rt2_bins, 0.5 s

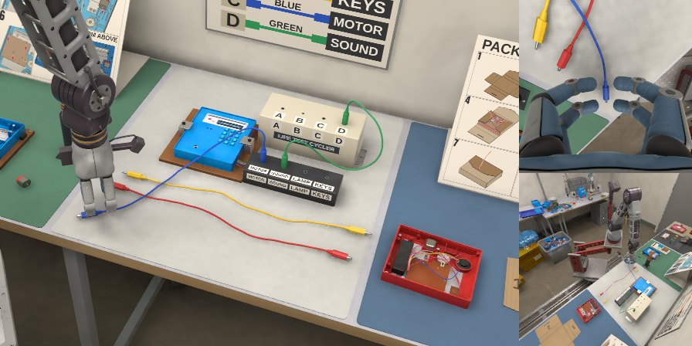R 475 -307 34, 0 0 -100, -100 8 0, 21, tips 18 -18 130, 18 18 131, -18 19 131, -18 -18 131. Base. Camera -468 -190 945, 68 -31 -67, -37 -93 6

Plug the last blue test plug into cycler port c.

0 128 129 105 128 128 133 214 128 128 128 128 128 128 128 128 128 128 128 128 128 128 128
